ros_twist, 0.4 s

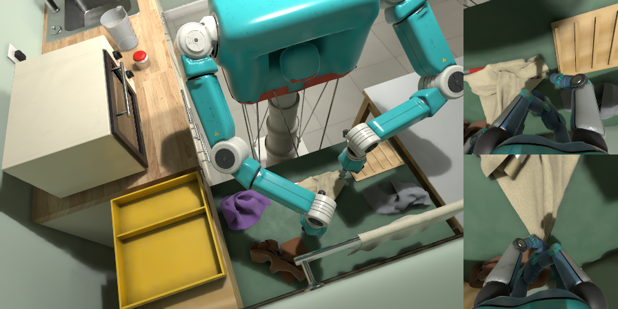R 499 -77 800, 0 1 -100, 98 18 0, 0, tips 0 -4 120, -17 0 78, 0 9 122, 11 0 101. L 349 109 834, 1 0 -100, -57 82 0, 35, tips 0 28 123, -18 0 77, 0 -20 123, 11 0 98. Base. Camera 670 -264 1773, -48 0 -88, 25 96 -14

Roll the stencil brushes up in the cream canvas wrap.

right_twist: {linear: {x: 0.000, y: 0.000, z: 0.000}, angular: {x: 0.00, y: 0.00, z: 0.00}}
right_gripper: {position: 0.000}
right_thumb: {thumb_x: 0.000, thumb_y: 0.000, thumb_z: 0.000}
right_index: {index_x: 0.000, index_y: 0.000, index_z: 0.000}
right_middle: {middle_x: 0.000, middle_y: 0.000, middle_z: 0.000}
right_ring: {ring_x: 0.000, ring_y: 0.000, ring_z: 0.000}
left_twist: {linear: {x: 0.001, y: -0.043, z: -0.001}, angular: {x: 0.00, y: 0.00, z: -0.70}}
left_gripper: {position: 0.035}
left_thumb: {thumb_x: 0.000, thumb_y: 0.000, thumb_z: 0.000}
left_index: {index_x: 0.000, index_y: 0.000, index_z: 0.000}
left_middle: {middle_x: 0.000, middle_y: 0.000, middle_z: 0.000}
left_ring: {ring_x: 0.000, ring_y: 0.000, ring_z: 0.000}
cmd_vel: {linear: {x: 0.000, y: 0.000}, angular: {z: 0.000}}
